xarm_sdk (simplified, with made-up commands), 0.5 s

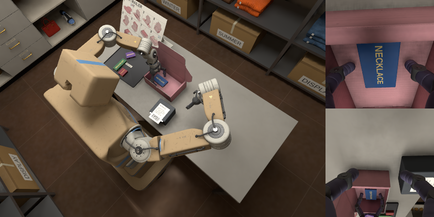R 414 -234 147, 0 35 -94, -100 0 0, 64, tips 0 -41 146, 0 40 147. L 449 76 21, 0 -21 -98, 100 0 0, 77, tips 0 47 146, 0 -46 147. Base. Camera 15 -493 1125, 24 34 -91, 68 -73 -9
right.set_servo_cartesian([413.5, -234.5, 147.4, 180.0, 20.3, -90.2])
right.set_gripper_position(430)
right.move_thumb(0.0, -40.6, 146.3)
right.move_index(0.0, 39.7, 146.6)
left.set_servo_cartesian([448.7, 75.7, 21.3, -179.9, 12.4, 89.9])
left.set_gripper_position(516)
left.move_thumb(0.0, 46.9, 145.8)
left.move_index(0.0, -46.3, 146.6)
base.move(0.0, 0.0, 0.0)

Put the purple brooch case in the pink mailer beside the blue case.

right.set_servo_cartesian([413.4, -234.6, 147.5, 180.0, 20.3, -90.1])
right.set_gripper_position(431)
right.move_thumb(0.0, -40.5, 146.3)
right.move_index(0.0, 40.1, 146.6)
left.set_servo_cartesian([444.8, 84.5, 87.8, -179.9, 12.4, 89.9])
left.set_gripper_position(518)
left.move_index(0.0, -46.4, 146.6)
